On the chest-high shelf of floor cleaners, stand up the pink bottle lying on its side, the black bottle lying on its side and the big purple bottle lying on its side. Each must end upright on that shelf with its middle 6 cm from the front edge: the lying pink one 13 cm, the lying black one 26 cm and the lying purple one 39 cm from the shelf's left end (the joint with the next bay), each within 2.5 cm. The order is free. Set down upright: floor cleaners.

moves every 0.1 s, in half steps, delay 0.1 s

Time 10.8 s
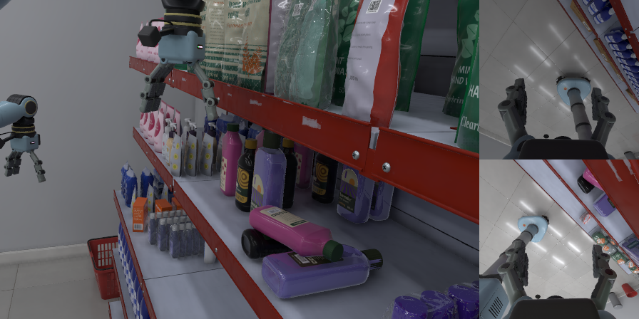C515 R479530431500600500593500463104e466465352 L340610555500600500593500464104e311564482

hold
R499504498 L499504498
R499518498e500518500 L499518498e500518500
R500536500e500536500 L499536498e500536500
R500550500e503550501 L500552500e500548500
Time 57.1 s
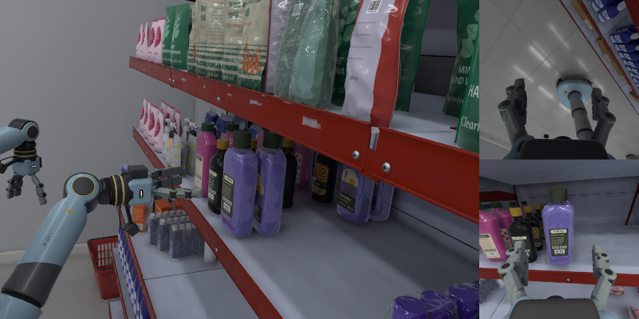C515 R481574466588500548548500412104e413617373 L340628555500600500593500464104e311583482

hold
hold
hold
hold
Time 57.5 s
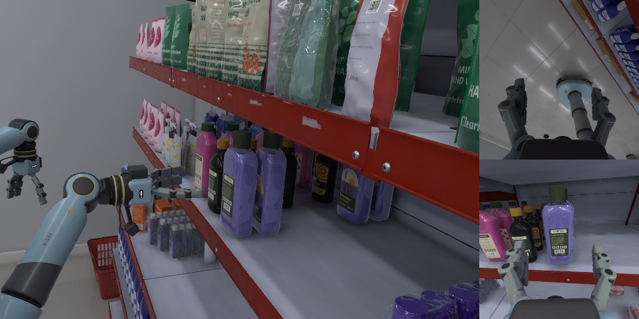C515 R481574466588500548548500412104e413617373 L340628555500600500593500464104e311583482

hold
hold
hold
hold
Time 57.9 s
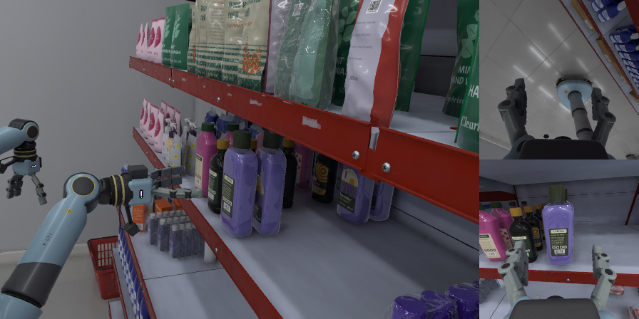C515 R481574466588500548548500412104e413617373 L340628555500600500593500464104e311583482

done
